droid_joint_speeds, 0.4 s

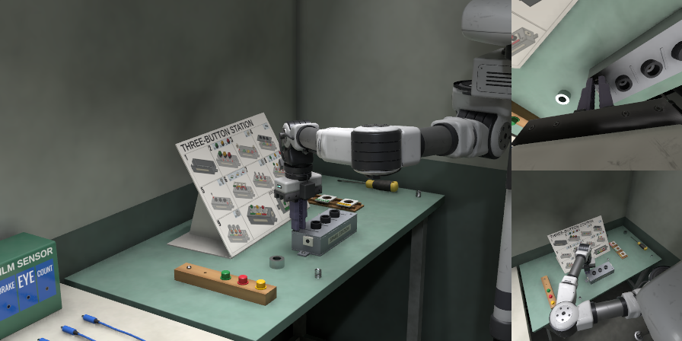R joints -81 95 96 122 89 83 -20, 623 141 66, -1 0 -100, -36 -93 0, 9. Torso joints 631. Camera -208 1552 675, 54 -80 -28, -83 -56 -1

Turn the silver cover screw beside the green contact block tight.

[0.01, -0.01, -0.02, -0.01, -0.01, 0.04, 2.25, 1.00, -0.007]
